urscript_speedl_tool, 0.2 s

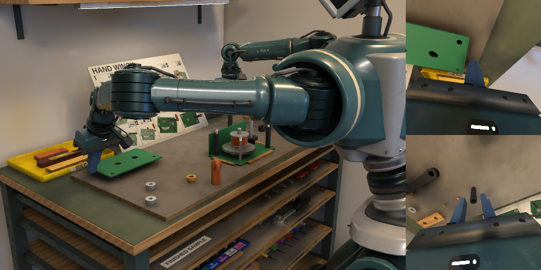R 96 404 1489, 0 100 1, -82 1 -57, 32. L -295 440 1057, -29 93 23, -65 -2 -76, 0. Base. Camera 490, 0 32 95, 100 0 0

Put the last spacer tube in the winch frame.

speedl(in_tool([0.002, 0.004, 0.064, 0.00, 0.00, 0.00]), a=5) # right
rq_move(180) # right
speedl(in_tool([0.000, 0.000, 0.000, 0.00, 0.00, 0.00]), a=5) # left
rq_move(254) # left
set_base([0.000, 0.000, 0.00])
